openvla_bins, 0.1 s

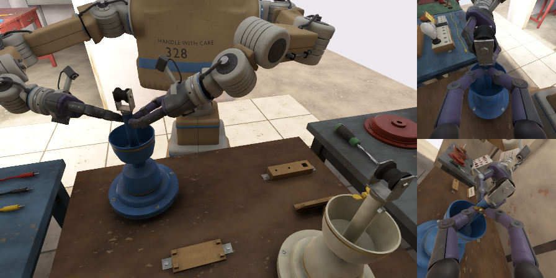R -200 -49 510, 98 21 -3, -1 -6 -100, 12, tips 0 -25 148, 0 4 142. L -157 -45 514, -87 30 40, 15 -60 79, 5, tips 0 10 145, 0 -11 147. Base. Camera 1263, 1 -79 -61

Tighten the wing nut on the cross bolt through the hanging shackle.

128 128 128 128 128 128 0 128 128 128 128 126 127 128 128 128 128 128 128 0 128 128 128 128 128 128 128 128 128
